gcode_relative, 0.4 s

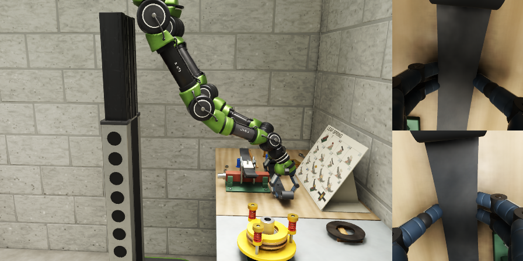R 618 -143 858, -3 -15 -99, -100 4 2, 38, tips 0 -26 144, 12 29 147, -12 29 146. L 626 111 857, -2 15 -99, 100 -3 -3, 38, tips 0 27 144, 12 -28 146, -12 -28 146. Base. Camera 313 -1424 1435, -6 97 -23, 100 6 1

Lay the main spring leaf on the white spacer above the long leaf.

T1 G91 G1 X2.7 Y-0.3 Z40.0 A0.0 B0.0 C0.0 S22.9
T2 G91 G1 X3.0 Y-0.5 Z39.8 A0.0 B0.0 C0.0 S23.1
